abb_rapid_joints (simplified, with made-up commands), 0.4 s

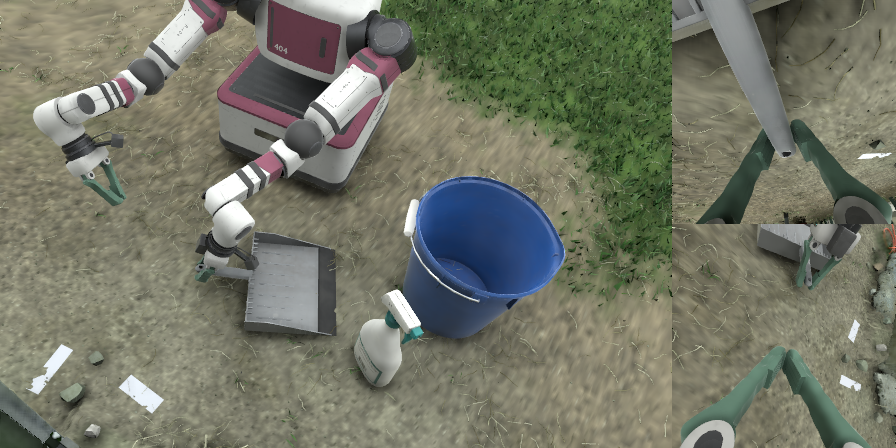R joints 42 28 73 65 -100 91, 561 -233 171, 13 60 -79, 95 17 28, 0. L joints 59 -12 30 15 -69 -46, 585 -5 64, 17 -32 -93, 92 39 3, 19. Torso joints 15. Camera 1105 391 1154, -58 -12 -80, -38 91 13
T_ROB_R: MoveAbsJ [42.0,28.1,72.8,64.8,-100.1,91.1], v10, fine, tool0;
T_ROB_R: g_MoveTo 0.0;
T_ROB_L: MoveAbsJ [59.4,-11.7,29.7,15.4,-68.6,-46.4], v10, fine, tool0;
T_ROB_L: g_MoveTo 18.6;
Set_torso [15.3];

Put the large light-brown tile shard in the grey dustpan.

T_ROB_R: g_MoveTo 0.1;
T_ROB_L: MoveAbsJ [64.6,-10.2,39.3,12.7,-90.5,-43.6], v200, fine, tool0;
T_ROB_L: g_MoveTo 0.0;
